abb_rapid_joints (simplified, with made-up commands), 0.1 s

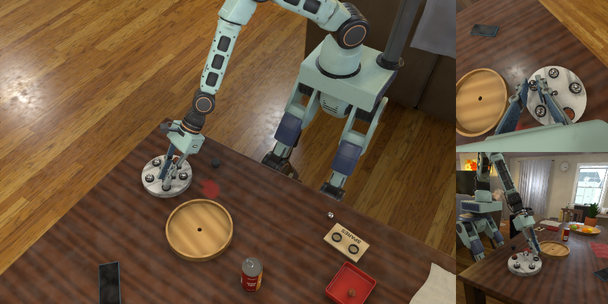R joints 39 52 17 101 25 -8 137, 631 -264 77, 56 -16 -81, -27 -96 1, 20. Torso joints 334. Camera 1171 373 1147, -52 -38 -76, -58 81 -1
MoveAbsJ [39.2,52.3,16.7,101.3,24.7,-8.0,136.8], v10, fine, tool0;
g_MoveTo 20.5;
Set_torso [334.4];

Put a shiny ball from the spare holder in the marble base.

MoveAbsJ [39.0,52.8,16.7,101.2,24.9,-8.5,136.8], v40, fine, tool0;
g_MoveTo 14.8;
